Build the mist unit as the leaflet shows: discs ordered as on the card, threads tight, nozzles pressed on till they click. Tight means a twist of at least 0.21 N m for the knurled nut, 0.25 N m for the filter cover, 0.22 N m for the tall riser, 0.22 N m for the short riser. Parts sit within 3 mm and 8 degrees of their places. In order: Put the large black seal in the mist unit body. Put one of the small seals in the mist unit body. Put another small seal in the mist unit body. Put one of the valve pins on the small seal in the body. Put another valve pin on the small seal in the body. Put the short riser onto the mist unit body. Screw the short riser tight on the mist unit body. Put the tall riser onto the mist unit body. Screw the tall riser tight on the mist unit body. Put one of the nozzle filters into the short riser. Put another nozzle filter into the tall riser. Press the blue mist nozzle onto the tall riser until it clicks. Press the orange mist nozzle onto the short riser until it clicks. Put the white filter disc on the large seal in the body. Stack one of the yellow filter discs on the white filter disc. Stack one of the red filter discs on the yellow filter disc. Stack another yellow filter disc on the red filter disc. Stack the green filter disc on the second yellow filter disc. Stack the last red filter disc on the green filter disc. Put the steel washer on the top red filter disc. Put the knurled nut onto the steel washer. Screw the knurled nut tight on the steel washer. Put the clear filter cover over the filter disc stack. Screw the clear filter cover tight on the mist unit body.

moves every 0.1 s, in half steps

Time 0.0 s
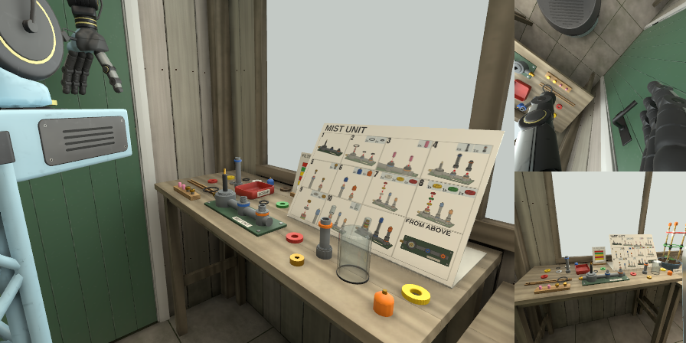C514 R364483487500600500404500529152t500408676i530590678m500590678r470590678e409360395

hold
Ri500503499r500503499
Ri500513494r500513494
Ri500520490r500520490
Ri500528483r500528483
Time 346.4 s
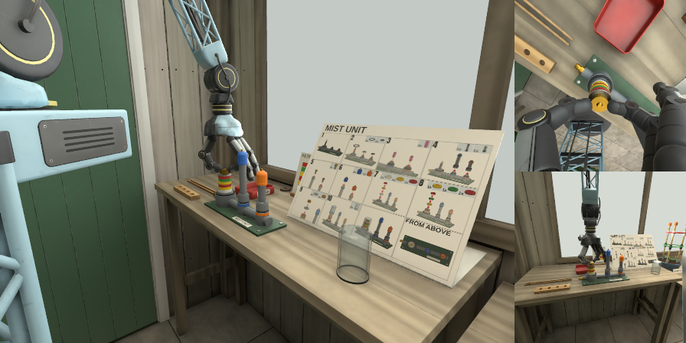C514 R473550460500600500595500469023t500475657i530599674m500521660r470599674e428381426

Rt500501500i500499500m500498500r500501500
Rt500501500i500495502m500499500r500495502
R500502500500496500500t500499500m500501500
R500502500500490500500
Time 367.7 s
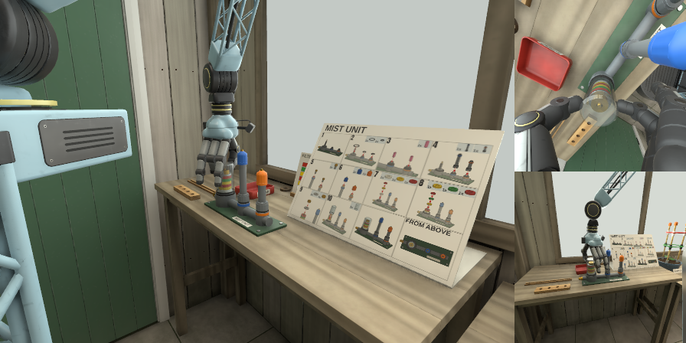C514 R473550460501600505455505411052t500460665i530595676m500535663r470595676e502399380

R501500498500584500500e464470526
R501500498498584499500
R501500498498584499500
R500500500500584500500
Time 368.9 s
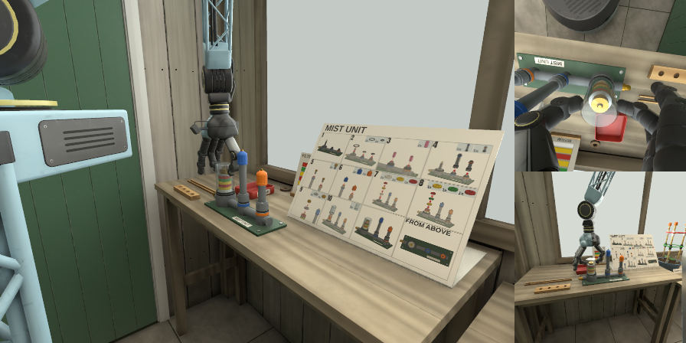C514 R473550460504600497443505582052t500461665i530595676m500536663r470595676e476384399

R500500500500606500500
R499500502498608499500
R501500502498610499500
R502500501500612500500e472494521
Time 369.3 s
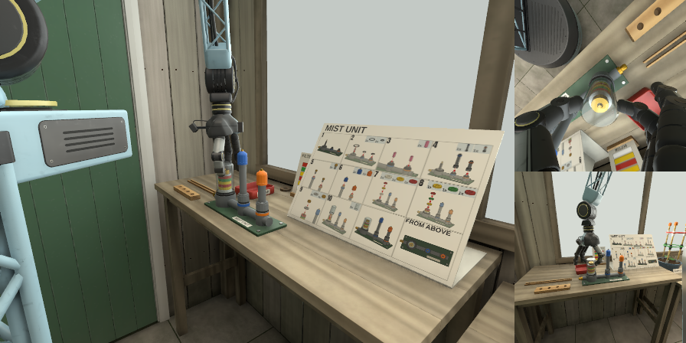C514 R473550460500600495522505597052t500461665i530595676m500536663r470595676e468382404

R502500501500614500500
R504500501498614499500
R504500501498614499500
R504500499500616500500e471494515
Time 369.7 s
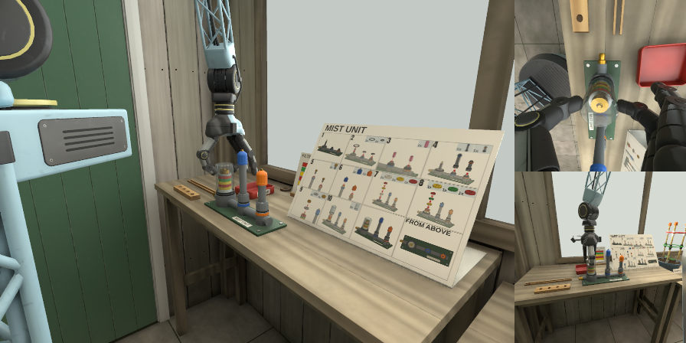C514 R473550461497600497589505546052t500460665i530595676m500535663r470595676e461380409

R504502499500616500500
R504502499500616500500t500510497m500490498
R502500499498588499500
R502500499500542500500
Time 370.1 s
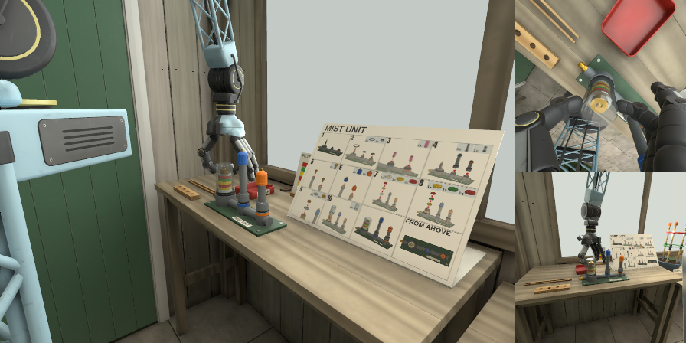C514 R473550460495600500597505474052t500460665i530595676m500535663r470595676e454379412

hold
hold
hold
R500500500500500500500
hold
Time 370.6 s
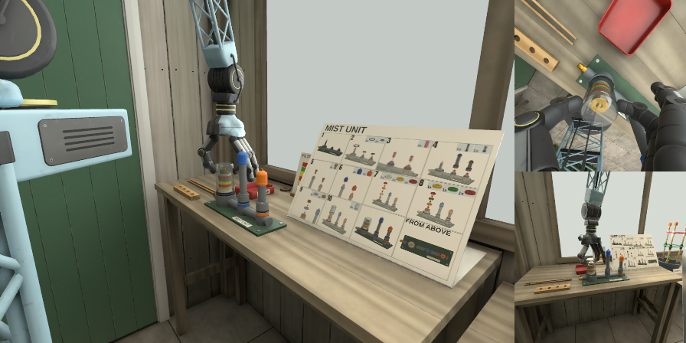C514 R473550460495600500596505472052t500460665i530595676m500535663r470595676e453379412

hold
hold
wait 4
Rt500508497m500493498
R502502499500496500500t500502500m500498500
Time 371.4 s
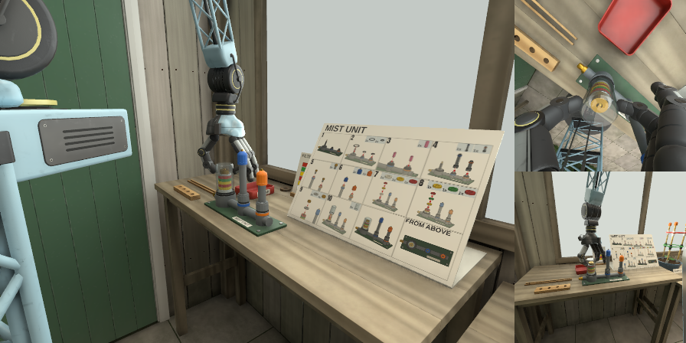C514 R473550460495600500596505473052t500460665i530595676m500535664r470595676e453379413

Rt500500501m500500501
R502500499499490502500t500500501m500501502
R502500501499452502500t500500502m500501503
R500500500501410502500t500500502m500501503
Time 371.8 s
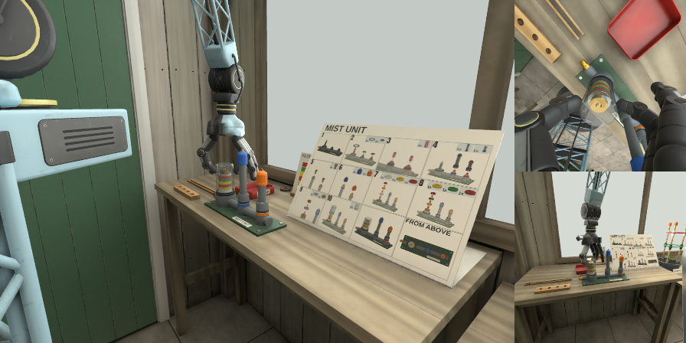C514 R474550461495600499600505498056t500458667i530595676m500537666r470595676e455379412

R498498499501388504500t500497506m500503506
R499496498500384506500t500495508i500511494m500506509r500511494
R498496499498384506500t500496506i500517491m500506507r500517491e547512477
R498496499499384504500t500498502i500517490r500517491
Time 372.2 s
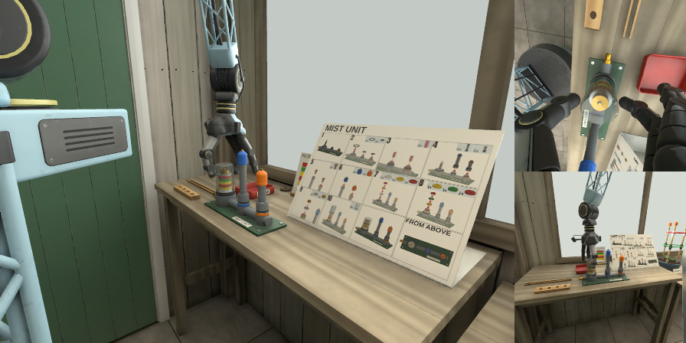C514 R473549460495600493565508576068t500452674i530607670m500544675r470607670e464381407

R499498502499384502500i500515490r500515490
R498500501500384500500t500501498i500513490r500514490
R498500501500384500500r500511491e529510485
R498498499500386500500t500501499i500507495
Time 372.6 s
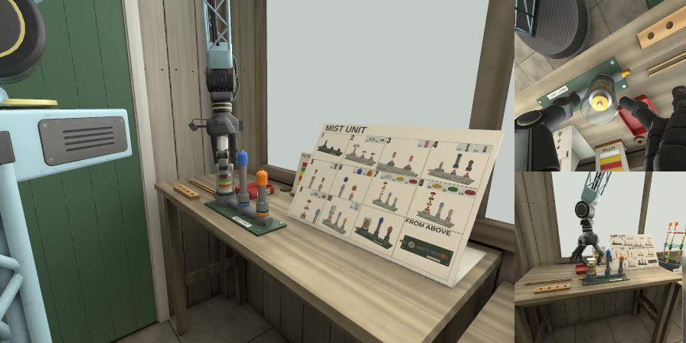C514 R473549460502600492482509598068t500453673i530621659m500544675r470622659e471383404

R501500498500388500500i500504497r500502498
R496500499500390500500r500505496
R498500499500392500500r500505496
R501500498500394500500i500503497e532510473
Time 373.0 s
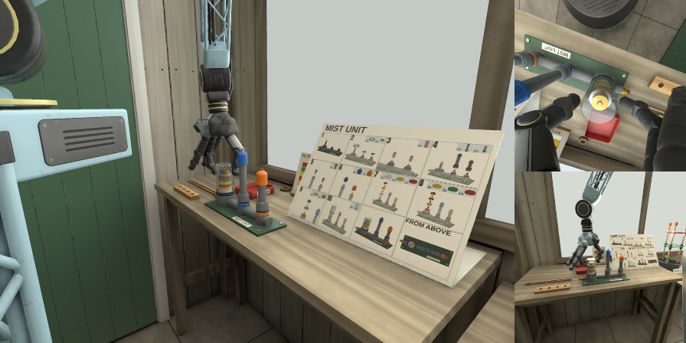C514 R473549460508600495415509552068t500453673i530621660m500544675r470625657e476384400

R499500498500398500500
R498500499502404501500
R498500499502406501500
R501500498500408500500e540514467
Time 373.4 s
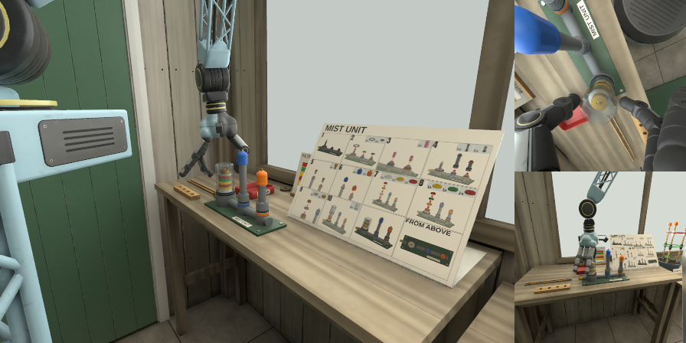C514 R473549460509600502402509481068t500453673i530623659m500544675r470623658e483387394

R502500499500410500500
R502500499502416501500
R500500500502420501500
R500500500502420501500e543524464
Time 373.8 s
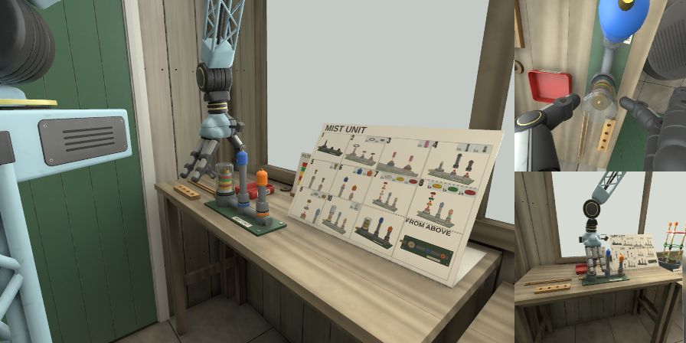C514 R473549460506600506433509426068t500453673i530623659m500544675r470623658e491390387

R500500500500422500500
R501500498500424500500
R500498500502426501500e543532464
R502500501502450501500
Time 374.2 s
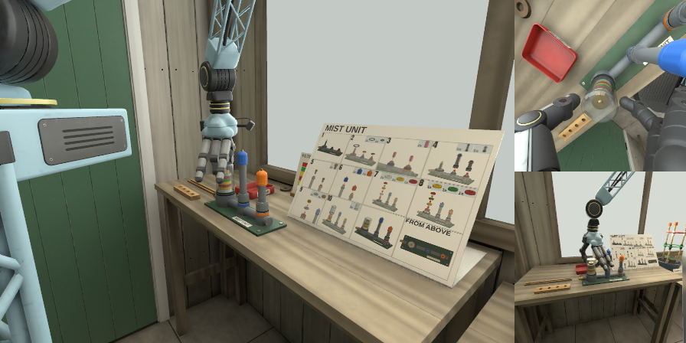C514 R473549460501600509483509402068t500453673i530623659m500544675r470623658e500397379

R502500499500480500500
R498500501
hold
Rt500501498i500502498m500499498
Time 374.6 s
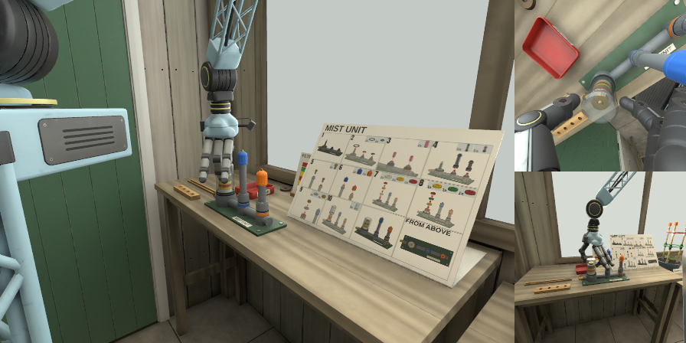C514 R473549460501600508487509401068t500453673i530623659m500544675r470623658e502398378

Rt500505493m500496493
R500500500500502500500t500505492m500495492
Rt500505493m500496493
R500500500500502500500t500503495m500496493
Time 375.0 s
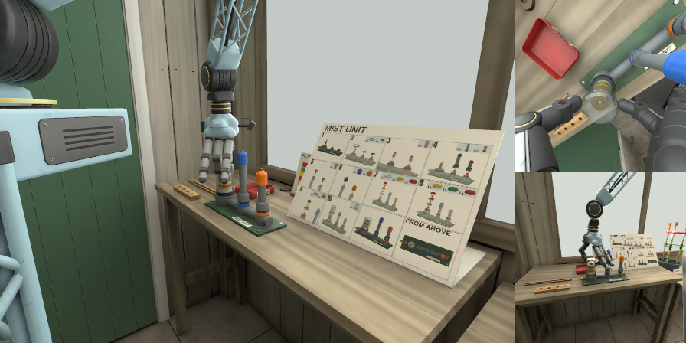C514 R473549460501600508486509401056t500459665i530622660m500539666r470623658e502398378

R498500499500504500500t500502496m500496493
Rt500500501m500499500
R500498500500502500500t500500505i500501499m500496502r500499500
R500498500500504500500t500504505i500497502m500491501r500495504
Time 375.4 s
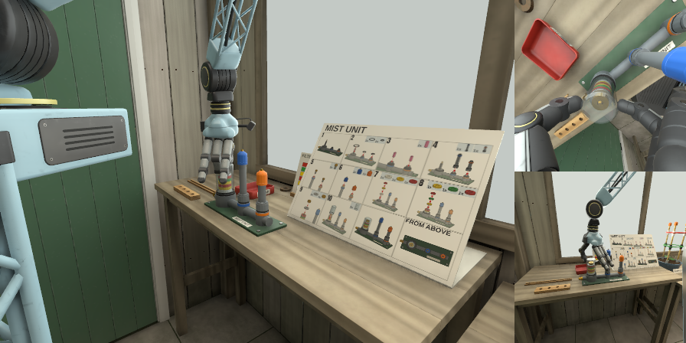C514 R473549460501600508484508402055t500459666i530621661m500537665r470621660e501398379

R500500500500528500500t500506503i500493505m500489499r500492507
R500500500500558500500t500507500i500492506m500489495r500493506
R498502501500574500500t500508495i500495504m500489494r500494504
R499502502500578500500i500498501r500495504e463478532
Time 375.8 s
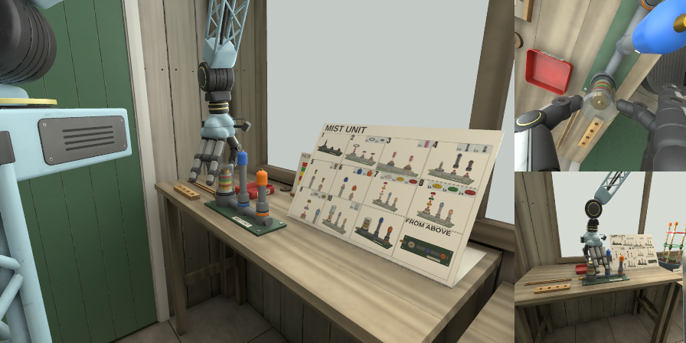C514 R473549460505600508444509418052t500461667i530608670m500536664r470609669e495393383

R500502500498578501500r500497502
R500500500498580501500t500507497m500490496
R498498501498584499500
R498498501498588499500i500504497m500490497r500499501e462480533
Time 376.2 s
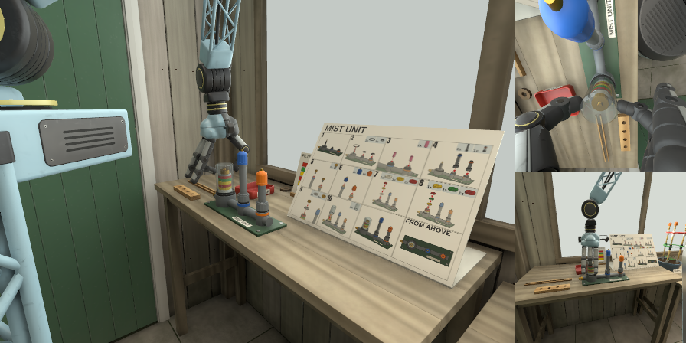C514 R473549460508600503406508466052t500460665i530603673m500536663r470608670e487388390

R499498502500590500500
R499498502500594500500
R499498502498596499500e468490529
R499498502498600499500
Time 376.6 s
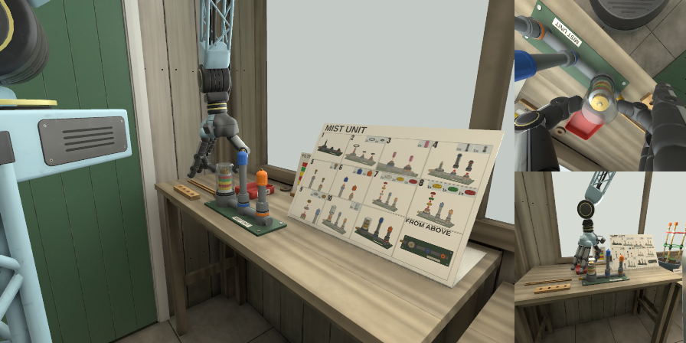C514 R473549460508600497407508537052t500460665i530602674m500536663r470606672e480386397

R502498501498604499500
R502498501498606499500e475494522
R502498501498608499500
R502498501498612499500
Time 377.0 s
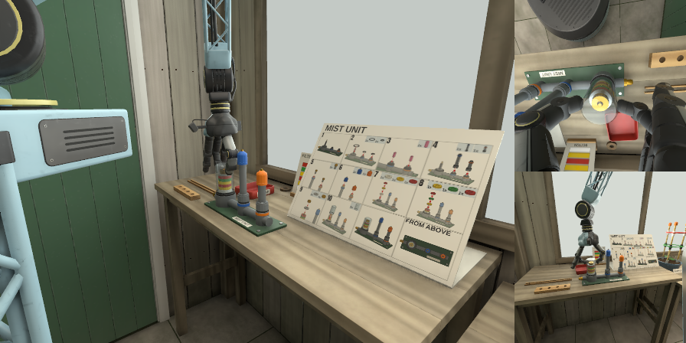C514 R473549460503600492464509593052t500460665i530602674m500536663r470606672e474384402

R502498501498614499500e477494515
R502498499500616500500
R502500499500616500500i500506496m500491498r500502499
R502500499498616499500
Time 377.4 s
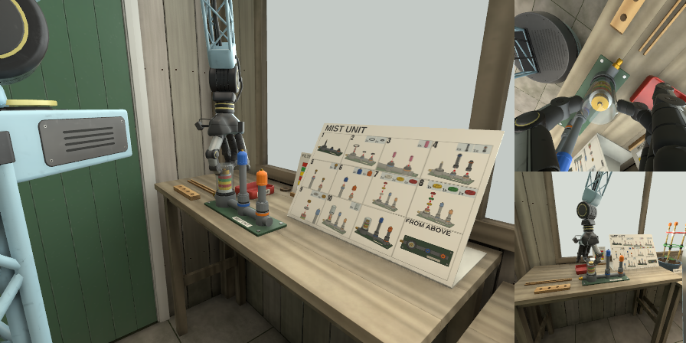C514 R473549460496600492549509587052t500460665i530602674m500536663r470606671e468382406

R502498499498614499500e479490509
R503498497500614500500
R503500497500616500500
R501500496500616500500
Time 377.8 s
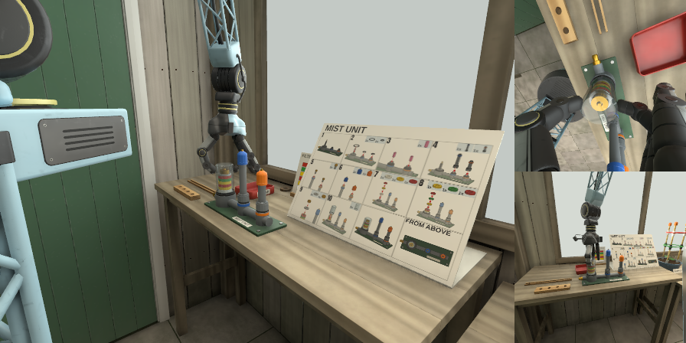C514 R473549460492600498598509518052t500460665i530603674m500535663r470608671e462380408

R501500496500612500500
R501500496500576500500
R501498498500530500500
hold
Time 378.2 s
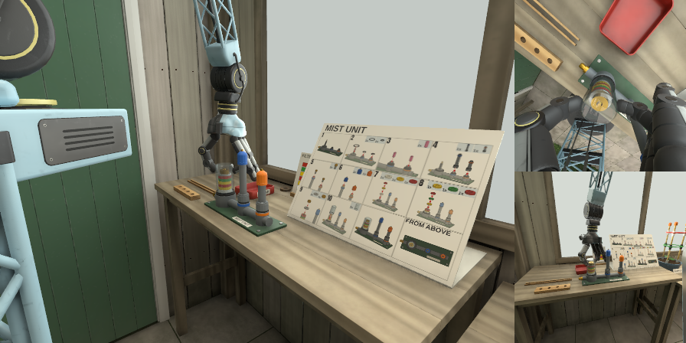C514 R473549460492600502596509472052t500460665i530603674m500535663r470608671e457378410

hold
R501500498500496500500t500505498i500503498m500495499
Rt500501500i500501500m500499500
R501500498500494500500t500499501m500500501
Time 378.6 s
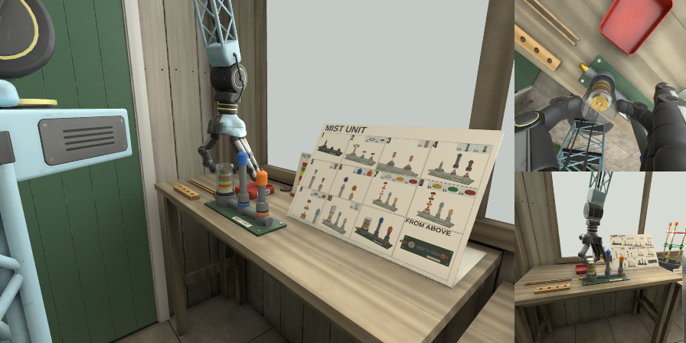C514 R473549460492600502596508473053t500459666i530602674m500536663r470608671e456378410

R501500498500486500500t500500501m500501502
R500500500500450500500t500500502m500501503e523506490
R499500502500410500500t500500502i500498501m500501503
R501500502499388502500t500497505i500503498m500505508r500503498
